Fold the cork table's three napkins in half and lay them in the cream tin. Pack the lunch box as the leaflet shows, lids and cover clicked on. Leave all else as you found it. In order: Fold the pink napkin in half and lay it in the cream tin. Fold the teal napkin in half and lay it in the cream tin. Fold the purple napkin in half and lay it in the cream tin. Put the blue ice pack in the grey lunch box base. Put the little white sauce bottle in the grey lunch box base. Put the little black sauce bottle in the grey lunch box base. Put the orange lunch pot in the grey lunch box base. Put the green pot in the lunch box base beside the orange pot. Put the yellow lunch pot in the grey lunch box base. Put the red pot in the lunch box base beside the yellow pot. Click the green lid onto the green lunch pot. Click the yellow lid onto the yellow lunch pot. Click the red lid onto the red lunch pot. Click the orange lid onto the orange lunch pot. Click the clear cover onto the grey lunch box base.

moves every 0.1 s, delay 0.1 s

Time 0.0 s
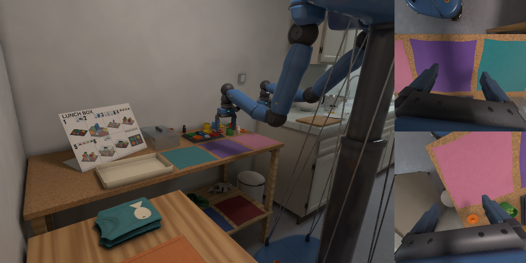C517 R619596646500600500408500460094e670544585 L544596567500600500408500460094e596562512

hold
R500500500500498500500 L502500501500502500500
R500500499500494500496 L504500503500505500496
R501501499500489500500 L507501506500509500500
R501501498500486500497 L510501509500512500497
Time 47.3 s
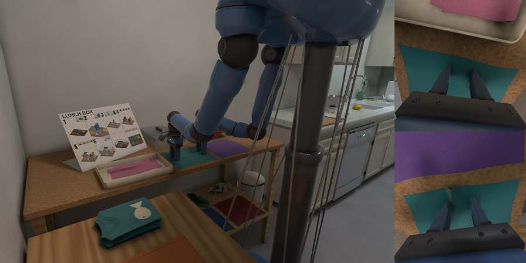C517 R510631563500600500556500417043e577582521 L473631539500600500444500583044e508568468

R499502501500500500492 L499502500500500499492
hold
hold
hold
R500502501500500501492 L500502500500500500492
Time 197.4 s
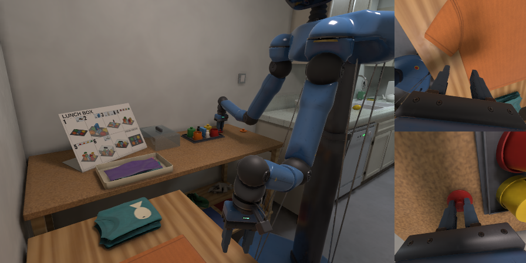C517 R547628675495599509413500450020e588584601 L530622373488599498401488489047e589591429

hold
R500500500500500500494
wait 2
R500498500 L500497500
R500492500e501492499 L500491500e500492500
R500483500e501483499 L500483500e500483500
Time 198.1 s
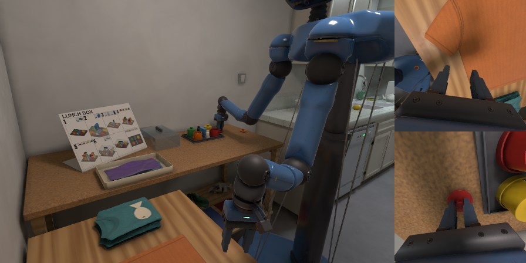C517 R547628675495599509413500450019e588584601 L530621373488599499401488489047e589591429

R500477500e500479500 L500477500e500478500
R501475499e500479500 L501476500e499479499
R500476500e500480500 L500476500e499479499
R500480500e500480500 L500480499e500480500
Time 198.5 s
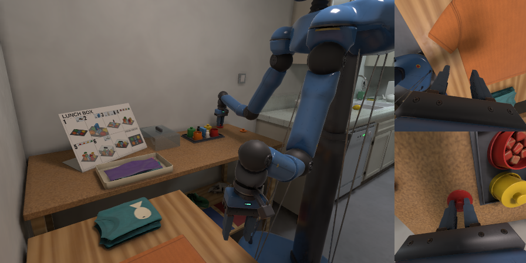C517 R547617674495599509413500450019e588575601 L530611373488599498401488489047e589582428

R500481500e500480500 L500481500e500480500
R500484500e501481499 L500484500e501481501
R500490500e501485499 L500490500e501485501
hold
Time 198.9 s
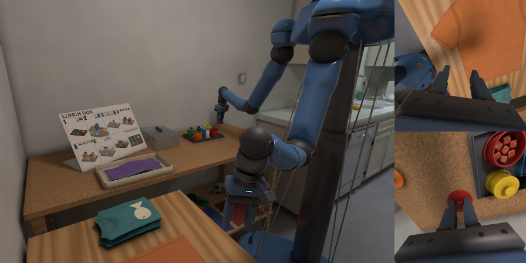C517 R546610675495599509413500450019e588566601 L530603373488599498401488489047e589573428

hold
hold
R500499500
hold
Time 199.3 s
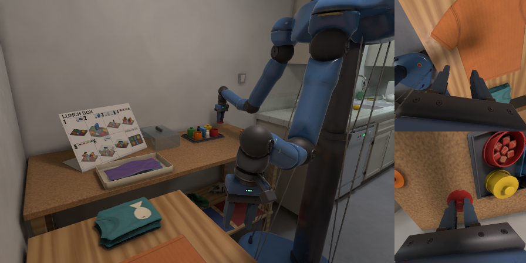C517 R546610674495599509413500450019e588565600 L530603373488599499401488489047e589572429

R499499496
R498499489500498501500
R495499481500496500500
R493498474500495500500
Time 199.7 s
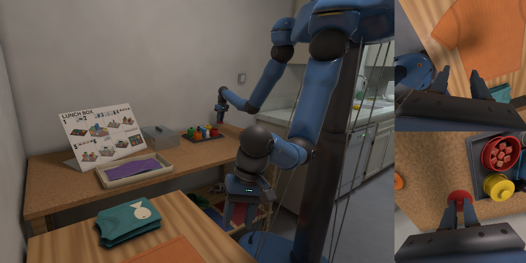C517 R546609671494599509415499448019e588566599 L530603373488599498401488489047e589572429

R491498471500494500500
R489499472500494500500
R488500472500494500500
R487500473499494500500
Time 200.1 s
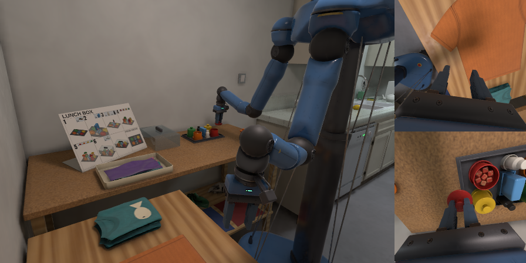C517 R541609659494599509419500441019e589570591 L530603373488599498401488489047e589572429

R486500473499494500500
R485500474500494500500
R487502478500495500500
R491504484
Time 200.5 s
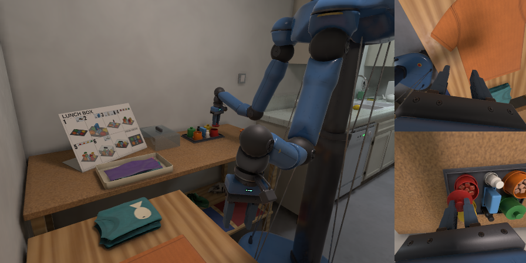C517 R535609647493599508425500434019e590572584 L530603373488599498401488489047e589572429

R496504491500499500500
R499502497500499500500
hold
hold
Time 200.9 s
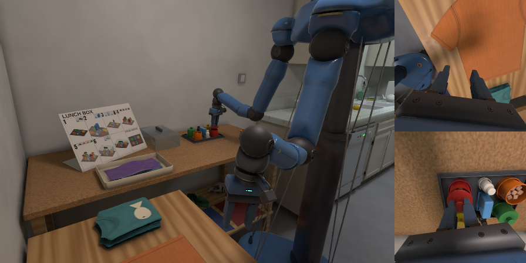C517 R534611643493599508427500432019e590572582 L530603373488599498401488489047e589572429

hold
R500500500
R499502501
R499504501
R499504501
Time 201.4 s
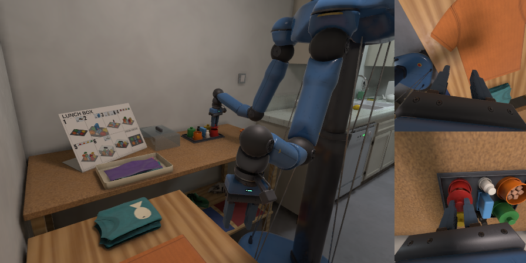C517 R533611644493599508427500432019e590572582 L530603373488599499401488489047e589572429

R500505500
R500505500
R500505500
R500504500
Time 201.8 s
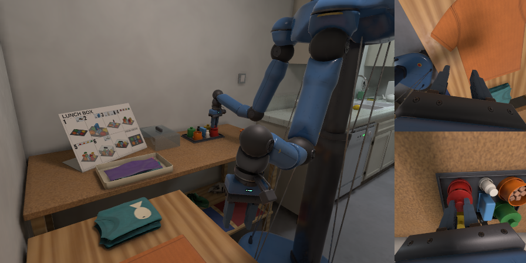C517 R533613644493599508427500432019e590572582 L530603373488599498401488489047e589572429

R500504500
hold
R500501500
hold
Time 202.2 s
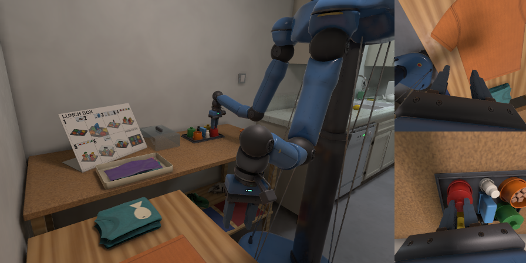C517 R533615644493599508427500432019e590573582 L530603373488599498401488489047e589572429

hold
R501501500
hold
R500503500
R500504500
R500505500
R500506500
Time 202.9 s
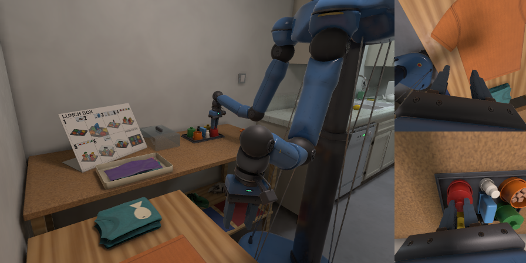C517 R533615644493599508427500432019e590573582 L530603373488599499401488489047e589572429

R500508500
R500509500
hold
R500510500499500500500
